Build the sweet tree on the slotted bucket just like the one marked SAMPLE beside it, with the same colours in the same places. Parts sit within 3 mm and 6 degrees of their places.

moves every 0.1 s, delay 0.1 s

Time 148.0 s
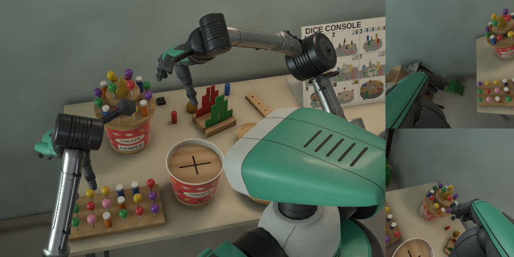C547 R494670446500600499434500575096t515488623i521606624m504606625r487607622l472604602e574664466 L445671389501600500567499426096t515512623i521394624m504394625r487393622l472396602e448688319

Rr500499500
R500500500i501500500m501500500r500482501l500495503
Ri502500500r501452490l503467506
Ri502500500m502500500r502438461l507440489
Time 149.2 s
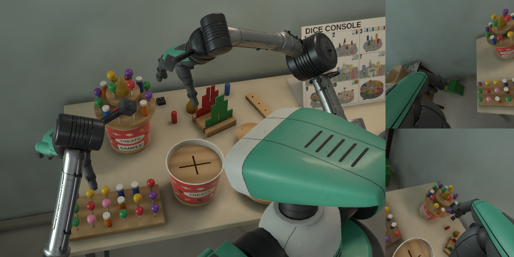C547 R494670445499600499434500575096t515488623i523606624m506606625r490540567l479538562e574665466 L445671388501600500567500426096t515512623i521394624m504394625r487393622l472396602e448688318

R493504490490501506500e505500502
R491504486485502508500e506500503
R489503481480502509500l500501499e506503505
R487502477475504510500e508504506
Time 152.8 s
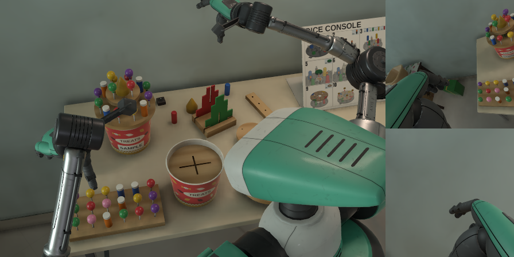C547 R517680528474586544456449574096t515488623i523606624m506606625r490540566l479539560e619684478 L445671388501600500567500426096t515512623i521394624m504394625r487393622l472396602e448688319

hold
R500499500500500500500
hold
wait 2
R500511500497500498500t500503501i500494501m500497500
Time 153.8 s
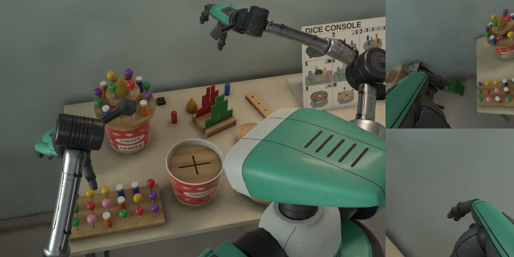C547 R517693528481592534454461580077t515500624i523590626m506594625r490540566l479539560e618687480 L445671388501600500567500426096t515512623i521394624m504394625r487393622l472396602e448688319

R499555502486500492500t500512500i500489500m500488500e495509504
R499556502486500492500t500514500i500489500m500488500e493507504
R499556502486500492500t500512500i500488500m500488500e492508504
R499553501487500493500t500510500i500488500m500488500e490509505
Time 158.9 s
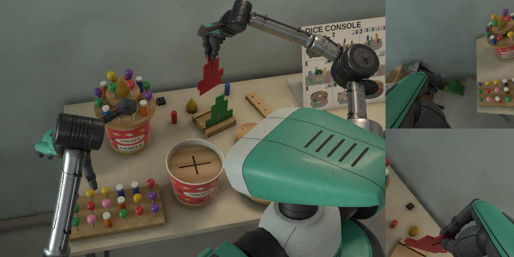C547 R515703518498600502452497588000t513538625i524549625m506554625r490542556l478542551e608683480 L445671389501600500567500426096t515512623i521394624m504394625r487393622l472396602e448688318

R490492445499507499500t505517494i498495498r500502499e491487496
R490495443499508499500e488487496
R490495443499508499500e485485495
R490495443499508499500e481482493
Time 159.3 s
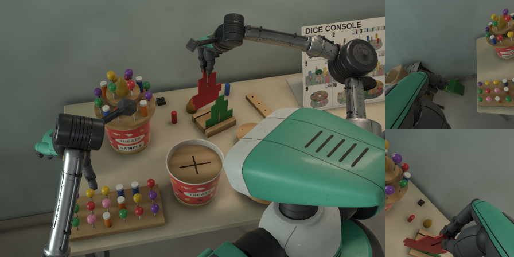C547 R512701498498600502460498592000t514538625i524549625m506554625r490543556l478542551e606679479 L445671389501600500567500426096t515512623i521394624m504394625r487393622l472396602e448688319

R490496443499507499500
R489496443499507499500
R489495443499508499500
R490495444499508499500e473475483
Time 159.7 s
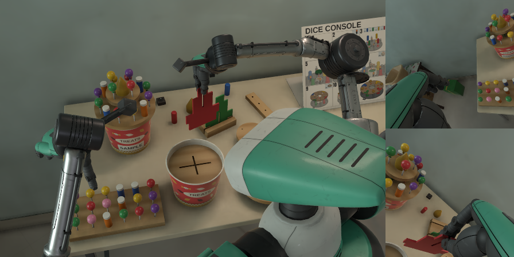C547 R507699473499600501471499596000t514538625i524549625m506554625r490543556l478542551e594671475 L445671389501600500567500426096t515512623i521394624m504394625r487393622l472396602e448688319

R491498446500507499500e476472478
R492505455500506500500e479479482
R494515466499505500500e481492490
R496522481
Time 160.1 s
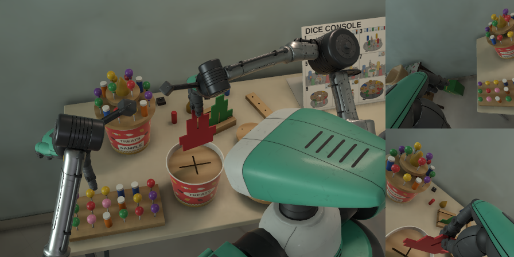C547 R504700454500600501480499598000t514538625i524549625m506554625r490543556l478542551e585662468 L445671388501600500567500426096t515512623i521394624m504394625r487393622l472396602e449688318

R499527492
R500526499
R501522500
R501513500
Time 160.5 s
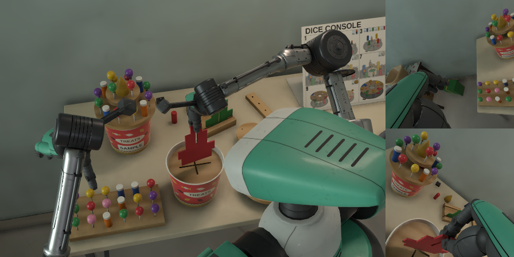C547 R504711452500600500480500598000t514538625i524549625m506554625r490543556l478542551e583665470 L445671389501600500567500426096t515512623i521394624m504394625r487393622l472396602e448688318

Rt506517494
hold
Rt506515495i499496499m500496498
Rt506513496i499497499m500497499
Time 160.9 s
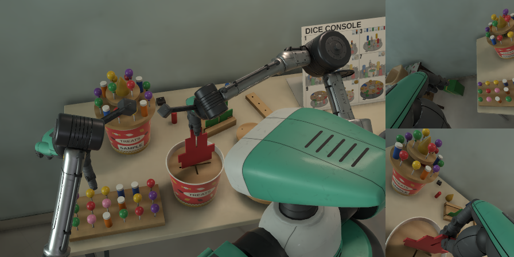C547 R504712452500600500480500598000t514538625i524550625m506554625r490543556l478542551e583666470 L445671388501600500567500426096t515512623i521394624m504394625r487393622l472396602e448688318

R500499500500502500500
R499500499500505500500t505514495
R498500499501509500500e493492492
R498500500501511500500e492487487
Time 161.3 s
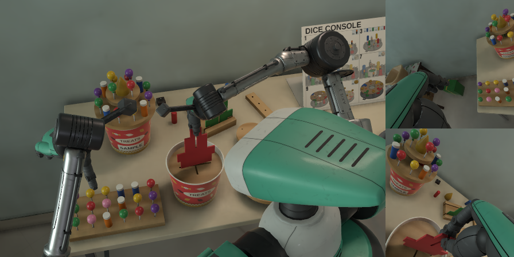C547 R504712452500600500487500599000t515538625i524551626m506554625r490543556l478542551e582665469 L445671389501600500567500426096t515512623i521394624m504394625r487393622l472396602e448688318

R498500500501512500500e493486487
R499500500501510500500
R500500499501506500500
R500500500500503500500
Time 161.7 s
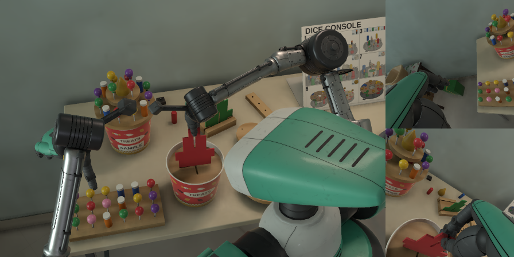C547 R503712452500600501500499600000t515538624i524551626m506554625r490543556l478542551e579661465 L445671388501600500567500426096t515512623i521394624m504394625r487393622l472396602e449688318

hold
hold
hold
hold
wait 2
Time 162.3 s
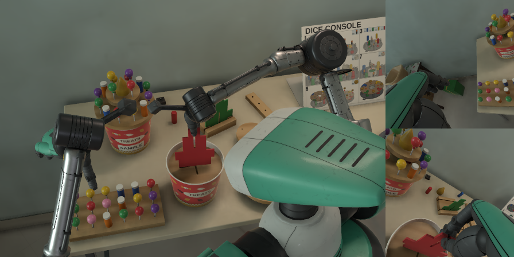C547 R503713452500600501501499600000t515539624i524551626m506554625r490543556l478542551e579661465 L445671388501600500567500426096t515512623i521394624m504394625r487393622l472396602e449688318

R501500499
hold
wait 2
R500500500500499500500
R500500500502497500500
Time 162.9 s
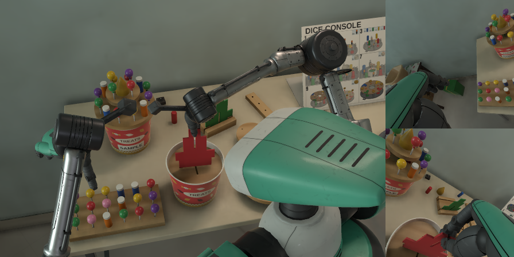C547 R503713452500600501501499600000t515539624i524551626m506554625r490543556l478542551e579661465 L445671388501600500567500426096t515512623i521394624m504394625r487393622l472396602e449688318

R500501499504495500500
R500501499504494501500
R501502499503495501500
R501504500502497501500
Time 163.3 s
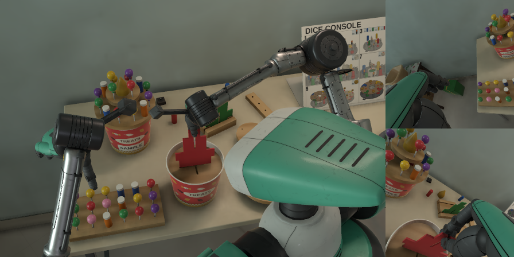C547 R503713452500600505495495600000t515539624i524551626m506554625r490543556l478542551e579661465 L445671388501600500567500426096t515512623i521394624m504394625r487393622l472396602e449688318

R501505500
R500506500
R500505500
R500506500
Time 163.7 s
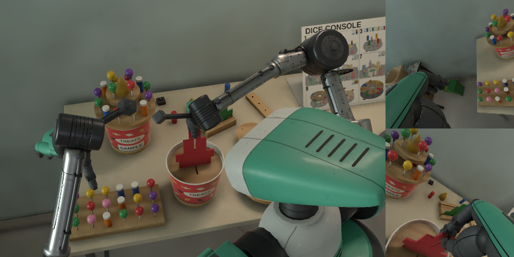C547 R503715452499600507493493599000t515539624i524551626m506554625r490543556l478542551e579662466 L445671388501600500567500426096t515512623i521394624m504394625r487393622l472396602e449688318

R500505500
R500506500
R500505499
R500506499
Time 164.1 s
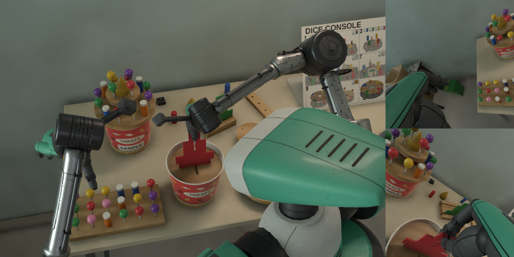C547 R503718452499600507493493599000t515539624i524551626m506554625r490543556l478542551e579662466 L445671388501600500567500426096t515512623i521394624m504394625r487393622l472396602e449688318

R500505500t504512496i498494498m500496498
R501506500
R501505500
R501506500
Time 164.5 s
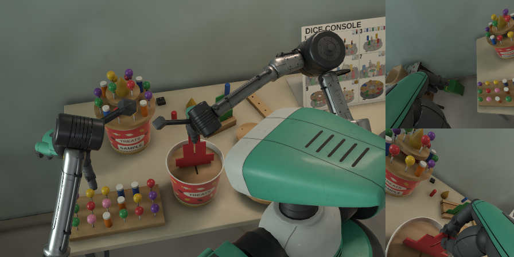C547 R503720452499600507493493599000t515539624i524551626m507554625r490543556l478542551e578663467 L445671388501600500567500426096t515512623i521394624m504394625r487393622l472396602e449688318

R500505500
Re500498498
hold
R500501500t504514495m499496498
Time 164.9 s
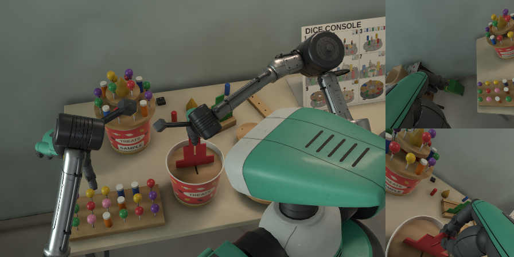C547 R503722452498600507493493600000t515539624i524551626m507554625r490543556l478542551e578663467 L445671388501600500567500426096t515512623i521394624m504394625r487393622l472396602e449688318

Rt504515494i498493497m499495497
Rt504517494m499494497
Rt502508498i499496499m500497499
Rt501500500i500501500m501500500
Rt501500500i500502501m500501501
Rt501499500i500503501m500502500
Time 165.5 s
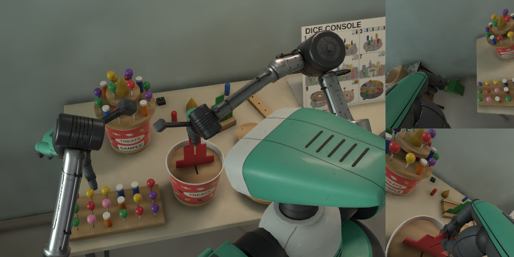C547 R503722452498600507493493599001t514536625i524551626m507554625r490543556l478542551e578663466 L445671388501600500567500426096t515512623i521394624m504394625r487393622l472396602e448688318

Rt501499500i500504501m500503500
Rt501498499i500504500m500504499
Rt500492499i500511499m500508500r500498504l500498502
Rt500491499i500514500m500509500r500499503l500499503
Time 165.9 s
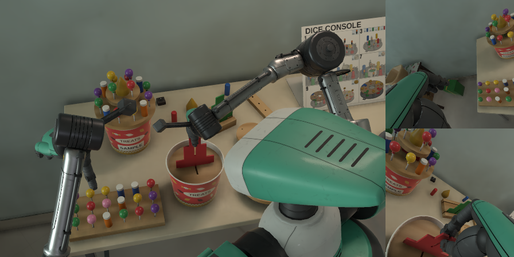C547 R503722452499600507493493599009t515534624i524555627m506559625r490543557l478541552e578663467 L445671388501600500567500426096t515512623i521394624m504394625r487393622l472396602e448688318

Rt500494500i500508498m500506500r500498507l501498506
Rt500498500i500505499m500502500r500500504
Rr500500504l500500503
Rr500500502l500500502
